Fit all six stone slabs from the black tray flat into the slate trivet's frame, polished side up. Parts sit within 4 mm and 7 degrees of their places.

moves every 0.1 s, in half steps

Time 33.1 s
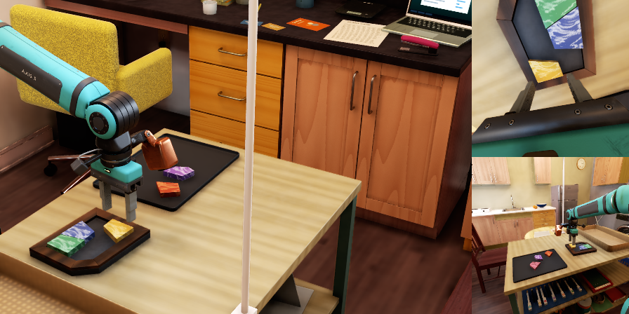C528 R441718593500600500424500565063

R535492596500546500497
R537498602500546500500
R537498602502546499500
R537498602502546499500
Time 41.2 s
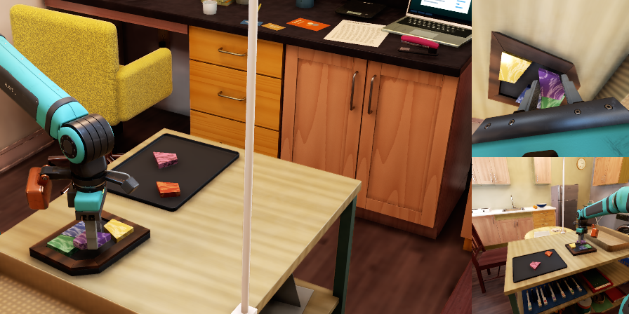C528 R431721570500600500502500400043

R494506500
R496510501
R498512501
R498512501
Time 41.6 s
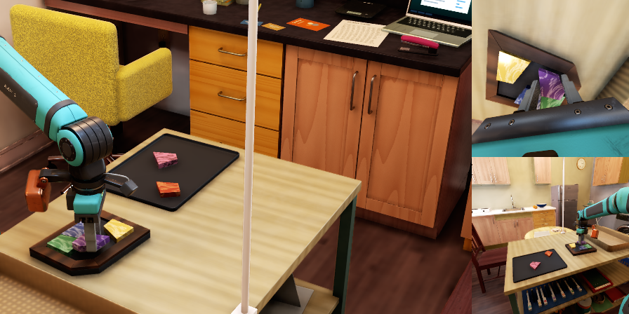C528 R430723570500600500502500400043

R498512501
R498510501
R497508499
R494506496
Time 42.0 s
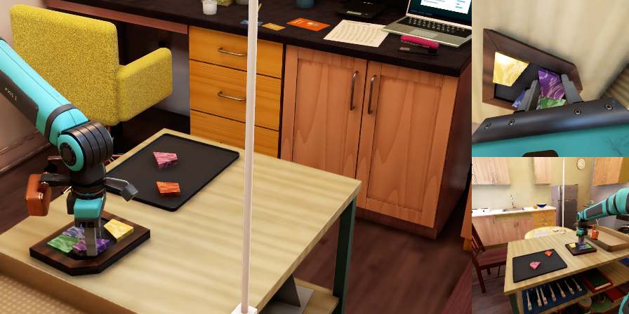C528 R430725570500600500502500400043

R493504492
R492502490
R492500488
R492500490
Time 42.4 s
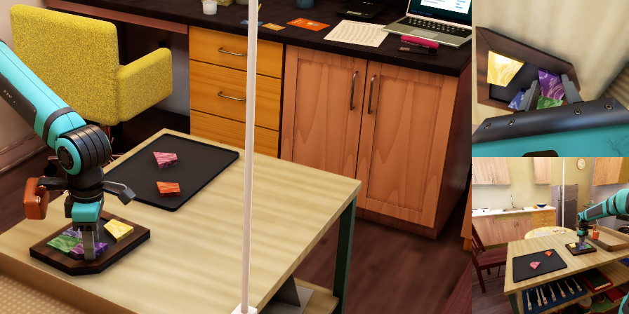C528 R429726569500600500502500400043

R494500494
R497502497
hold
hold
